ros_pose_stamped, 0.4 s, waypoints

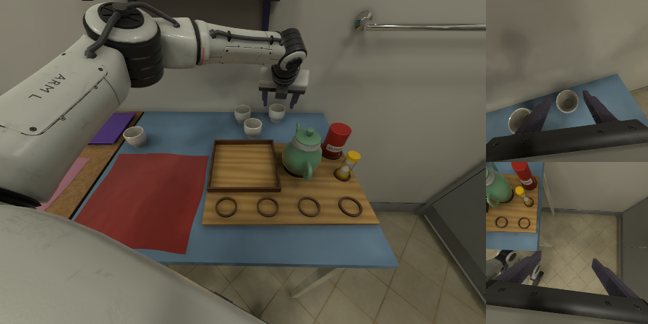R 395 -339 959, 24 7 -97, 30 -95 0, 128. L 733 158 850, 57 14 -81, 24 -97 0, 80. Base. Camera 142 32 1187, 62 27 -74, 41 -91 0
right_pose: {position: {x: 0.3948, y: -0.3385, z: 0.9591}, orientation: {x: -0.981, y: -0.149, z: -0.123, w: 0.018}}
right_gripper: {position: 0.1280}
left_pose: {position: {x: 0.7328, y: 0.1578, z: 0.8501}, orientation: {x: -0.944, y: -0.114, z: -0.308, w: 0.037}}
left_gripper: {position: 0.0802}
base: {forward: 0.0000, left: 0.0000, turn_left: 0.000}

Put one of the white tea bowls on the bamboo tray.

left_pose: {position: {x: 0.7331, y: 0.1571, z: 0.8187}, orientation: {x: -0.944, y: -0.114, z: -0.307, w: 0.037}}
